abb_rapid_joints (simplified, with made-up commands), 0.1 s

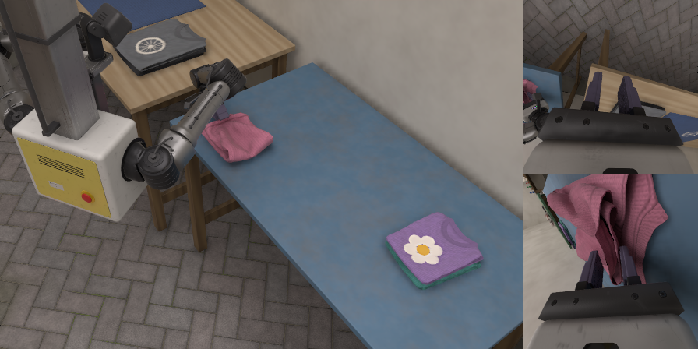R joints 106 11 -135 78 116 -110 86, 518 -201 40, -47 -67 -57, 33 47 -82, 30. L joints 109 57 -85 125 111 -101 46, 390 242 209, 0 0 -100, 42 91 0, 28. Torso joints 152. Camera -885 -922 1347, 65 26 -71, 38 -92 1
T_ROB_R: MoveAbsJ [106.0,10.7,-135.0,77.5,115.6,-110.1,86.1], v10, fine, tool0;
T_ROB_R: g_MoveTo 29.6;
T_ROB_L: MoveAbsJ [109.1,57.0,-84.8,124.9,111.1,-101.1,45.9], v10, fine, tool0;
T_ROB_L: g_MoveTo 28.1;
Set_torso [152.3];

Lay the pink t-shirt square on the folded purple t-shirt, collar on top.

T_ROB_R: MoveAbsJ [106.0,10.6,-134.9,77.3,115.6,-110.2,86.1], v10, fine, tool0;
